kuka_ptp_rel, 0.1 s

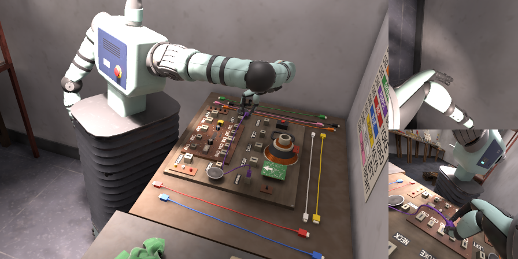R joints 55 96 -62 109 -88 115 51, 287 -384 972, -29 -18 -94, -50 86 -1, 3, tips 13 29 104, 13 51 105, 6 38 53. L joints -33 16 -40 54 26 97 98, 53 303 648, 94 1 35, -27 -61 74, 81, tips 13 10 103, 18 -89 104, 3 -90 105. Torso joints 256. Base. Camera -553 -1070 1613, 53 63 -56, 78 -62 4

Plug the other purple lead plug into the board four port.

R: PTP_REL {A1 -1.55, A2 -0.59, A3 -1.52, A4 1.89, A5 -1.60, A6 0.38, A7 2.68}
R: GRIP(0.6)
